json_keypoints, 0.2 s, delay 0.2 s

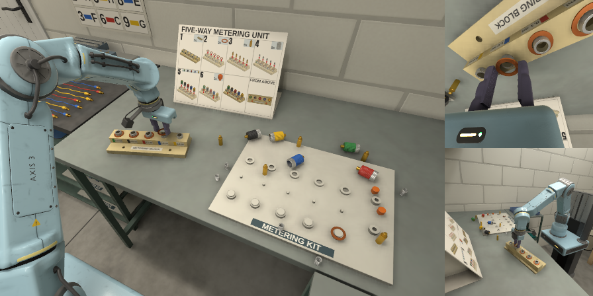R 597 176 71, 1 0 -100, 0 100 0, 33. Base. Camera 118 -313 599, 63 33 -70, 42 -91 -5
{"arm": {"points": [596.1, 175.8, 191.0, 596.8, 149.1, 71.0, 597.0, 202.4, 71.0]}, "base": [0.0, 0.0, 0.000]}

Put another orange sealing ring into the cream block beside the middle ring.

{"arm": {"points": [596.7, 174.2, 188.2, 597.1, 148.9, 68.2, 597.3, 199.4, 68.2]}, "base": [0.0, 0.1, 0.000]}
